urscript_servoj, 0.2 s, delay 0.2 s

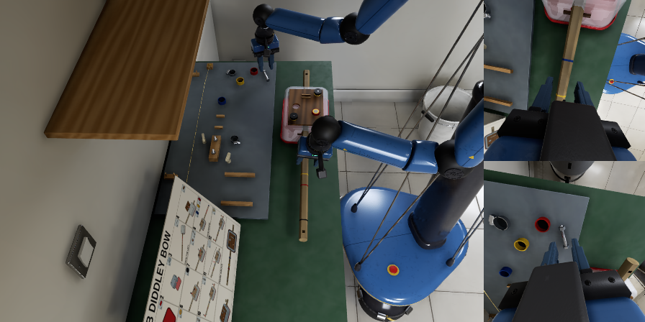R joints 37 23 68 0 -91 49, 474 -508 65, 0 0 -100, -100 -7 0, 29. L joints -26 4 97 13 -88 -79, 440 -17 91, 9 -30 -95, -95 25 -17, 44. Torso joints 816. Base. Camera 687 723 1142, -4 -60 -80, -98 16 -8
servoj([0.6386, 0.3956, 1.1920, 0.0011, -1.5914, 0.8577]) # right
rq_move(176) # right
servoj([-0.4584, 0.0625, 1.6975, 0.2253, -1.5392, -1.3744]) # left
rq_move(135) # left
set_torso([0.816])
set_base([0.000, 0.000, 0.0000])

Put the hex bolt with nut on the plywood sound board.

servoj([0.6385, 0.4123, 1.0753, 0.0009, -1.4909, 0.8490]) # right
rq_move(189) # right
servoj([-0.4583, 0.0619, 1.6985, 0.2254, -1.5394, -1.3745]) # left
set_base([0.000, 0.000, 0.0002])
